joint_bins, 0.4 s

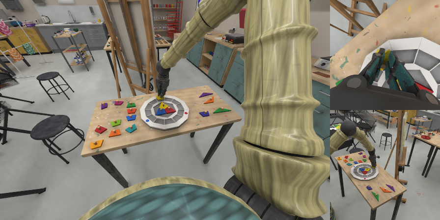R joints 143 17 12 105 -43 -32 90, 787 -256 868, 24 -2 -97, -82 -54 -19, 13. Torso joints 495. Base. Head -21 43. Camera 127 -30 1349, 68 -26 -68, -36 -93 0

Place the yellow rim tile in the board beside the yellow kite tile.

127 129 127 132 128 132 129 0 128 128 128 128 128 128
